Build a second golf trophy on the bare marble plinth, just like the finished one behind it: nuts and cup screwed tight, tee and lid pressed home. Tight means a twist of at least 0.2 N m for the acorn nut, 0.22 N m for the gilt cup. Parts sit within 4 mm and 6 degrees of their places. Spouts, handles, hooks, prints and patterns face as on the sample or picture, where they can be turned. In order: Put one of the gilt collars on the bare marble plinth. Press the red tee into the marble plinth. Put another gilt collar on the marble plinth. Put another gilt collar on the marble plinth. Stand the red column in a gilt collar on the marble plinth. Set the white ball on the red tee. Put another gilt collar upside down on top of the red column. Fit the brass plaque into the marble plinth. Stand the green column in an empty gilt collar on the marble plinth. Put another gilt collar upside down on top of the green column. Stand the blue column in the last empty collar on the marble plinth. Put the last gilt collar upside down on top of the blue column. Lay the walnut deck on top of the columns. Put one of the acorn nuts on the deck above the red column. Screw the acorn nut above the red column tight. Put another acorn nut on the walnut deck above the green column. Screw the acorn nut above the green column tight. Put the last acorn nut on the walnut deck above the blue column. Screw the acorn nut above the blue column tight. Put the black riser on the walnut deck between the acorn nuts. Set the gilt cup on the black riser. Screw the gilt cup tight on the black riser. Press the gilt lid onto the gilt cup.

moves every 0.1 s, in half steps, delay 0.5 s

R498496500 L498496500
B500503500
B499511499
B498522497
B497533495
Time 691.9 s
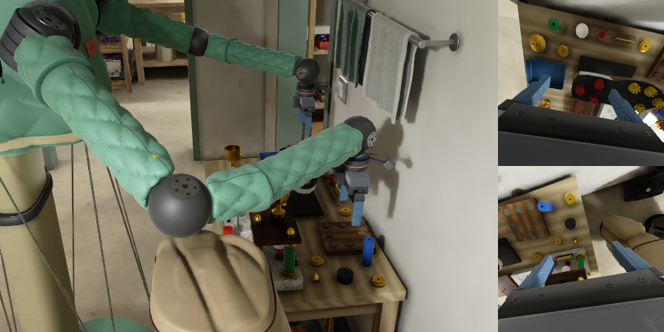C528 R565681529500600500508500400110e465624450 L552689683500600500509500400110e446625755

R495492512 L495500512 B497541495
B496548495
B496553494
B496554494
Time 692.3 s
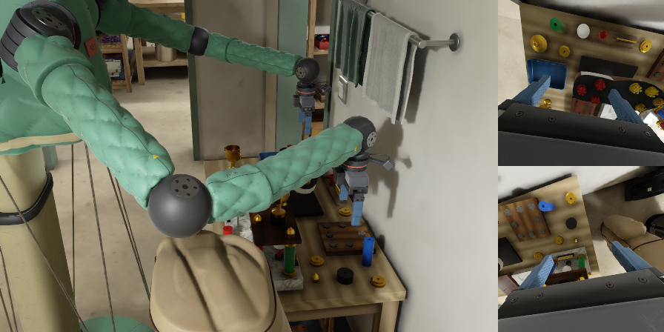C528 R565681531500600501508501400110e465624452 L551688684500600501508501400110e446625756

B496553494
B496551494
B497545495
B497536497
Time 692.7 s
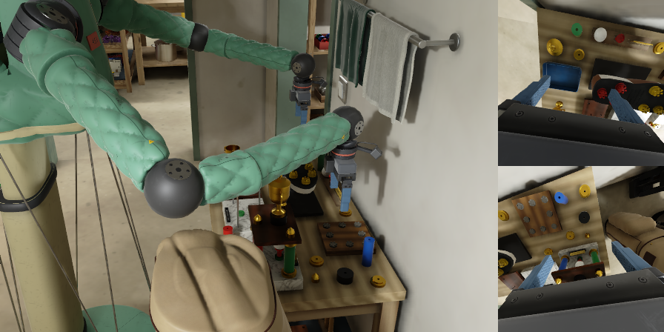C528 R560680550500600500507500400110e459624472 L549689704500600500507500400110e445625778

B498527498
B499516498
hold
hold
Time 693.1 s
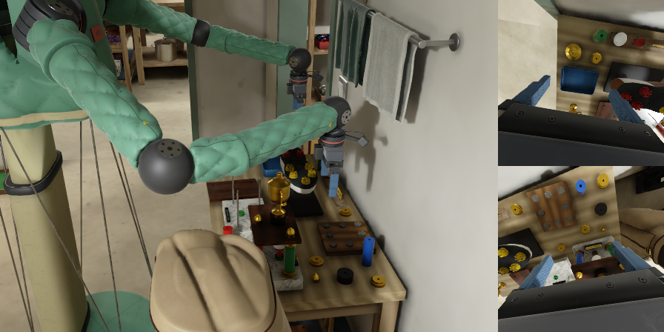C528 R556681566500600500505500400110e454624487 L548689719500600500505500400110e446625793

hold
hold
hold
R503508490500498496460 L505506490500498500460
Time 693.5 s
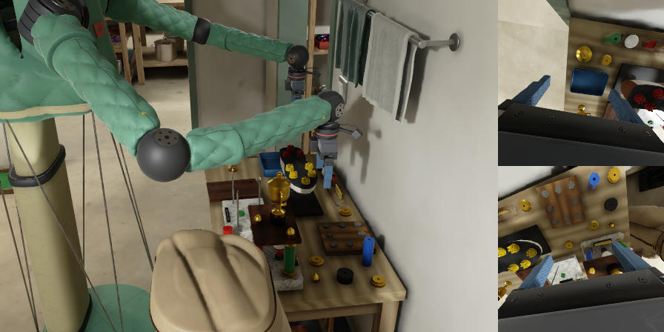C528 R554681574500600500504500400110e451624499 L547689728500600500504500400110e446625804

R514524471502496492460 L518518471500496500460
R529542450505494488460 L531530446500494500460
R543552441509490481460 L540536432500490500462
R552556435511486475476 L543538421500486498500
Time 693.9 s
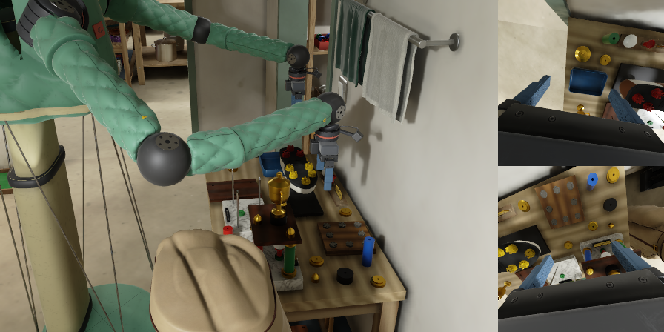C528 R554681573500600500504500400110e451624499 L547689727500600500504500400110e445625804

R554558437510486473500 L544540423500484498500
R553558445508486469500 L542540427500484498500e555524409
R549560451508484467500 L540542430500484500500
R545562455508484467500 L542540431500484498500
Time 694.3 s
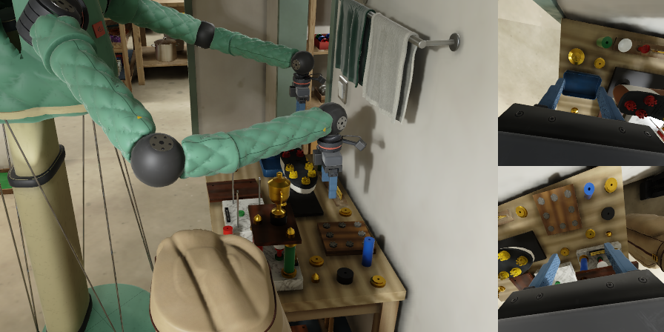C528 R559688566507600503508502400074e448626497 L552694719499600500508500400051e450628798

R543566455506484468500e493534516 L542544427500484498500
R539570456506486468500e497538522 L542546427500484498500
R537574456506488468500e498544530 L542546429500484498500
R533580456504488470500 L542550431500486498500
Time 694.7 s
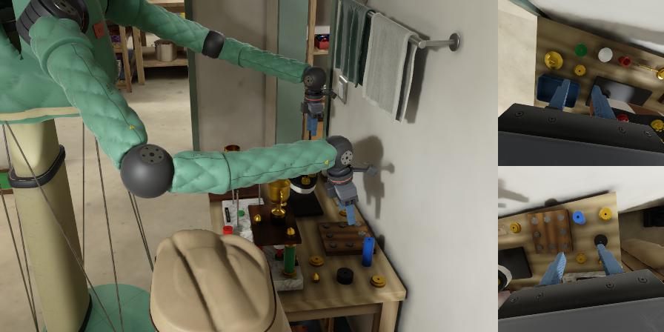C528 R571702552526596511520506402060e442630494 L562703702500600500520500402042e460634781

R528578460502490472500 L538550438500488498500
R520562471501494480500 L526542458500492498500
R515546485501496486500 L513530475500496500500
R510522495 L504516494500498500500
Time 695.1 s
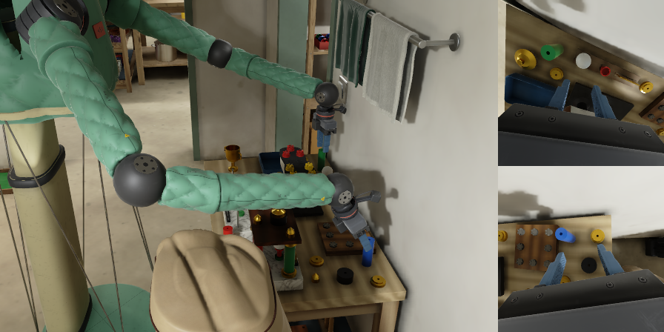C528 R582720541547586521533505406060e437638495 L573715684500600500533500406042e470640757

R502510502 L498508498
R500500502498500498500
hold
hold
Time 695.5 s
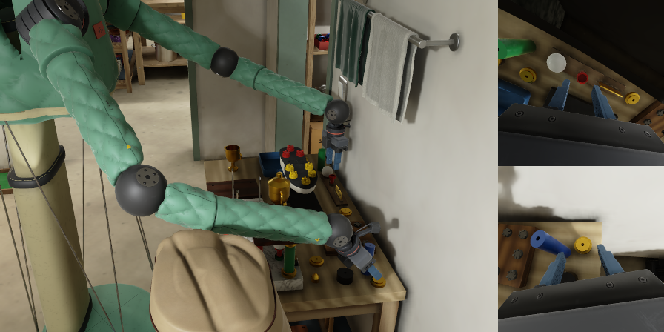C528 R588734533558577526540501408060e437646501 L580725674499600500539500408042e474642741

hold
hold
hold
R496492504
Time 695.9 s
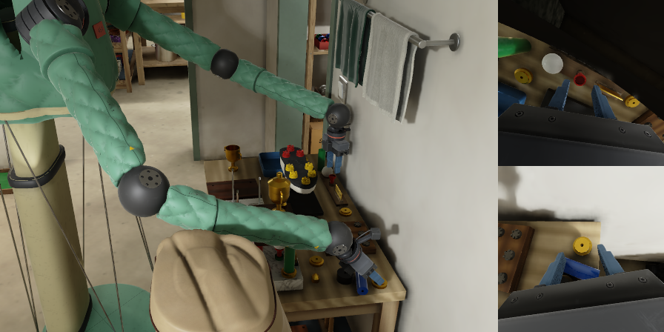C528 R588737533559577526540500408060e437647503 L580727673500600500539500408042e474643739

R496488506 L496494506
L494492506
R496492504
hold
